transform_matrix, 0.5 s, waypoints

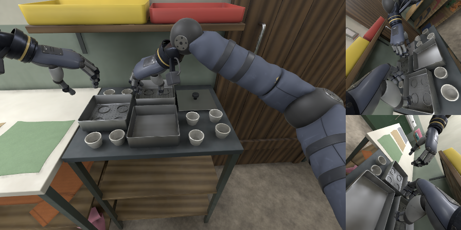R 577 79 151, 37 2 -93, 9 99 6, 51, tips 15 13 124, 21 78 125, 4 79 125, -12 78 122, -27 80 109. L 542 269 186, 28 1 -96, -46 88 -13, 50, tips 15 -14 124, 21 -79 125, 4 -80 125, -12 -78 122, -27 -79 109. Base. Head 0 40. Camera 135 0 417, 77 0 -64, 0 -100 0
right matrix: -0.923 0.092 0.374 0.577 0.107 0.994 0.020 0.079 -0.370 0.058 -0.927 0.151; gripper: 0.051; thumb: 0.015 0.013 0.124; index: 0.021 0.078 0.125; middle: 0.004 0.079 0.125; ring: -0.012 0.078 0.122; little: -0.027 0.080 0.109
left matrix: -0.842 -0.463 0.277 0.542 -0.480 0.877 0.009 0.269 -0.247 -0.126 -0.961 0.186; gripper: 0.050; thumb: 0.015 -0.014 0.124; index: 0.021 -0.079 0.125; middle: 0.004 -0.080 0.125; ring: -0.012 -0.078 0.122; little: -0.027 -0.079 0.109
base: 0.000 0.000 0.000
head: -0.001 0.697

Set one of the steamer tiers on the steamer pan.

right matrix: -0.910 -0.018 0.413 0.608 -0.008 1.000 0.026 0.147 -0.414 0.020 -0.910 0.115; gripper: 0.036; thumb: 0.015 0.022 0.125; index: 0.021 0.071 0.125; middle: 0.004 0.071 0.125; ring: -0.012 0.072 0.122; little: -0.028 0.074 0.109
left matrix: -0.908 -0.170 0.383 0.555 -0.174 0.984 0.025 0.319 -0.381 -0.044 -0.923 0.125; gripper: 0.036; thumb: 0.015 -0.022 0.124; index: 0.021 -0.071 0.125; middle: 0.004 -0.072 0.125; ring: -0.012 -0.071 0.122; little: -0.027 -0.073 0.109
head: 0.001 0.697
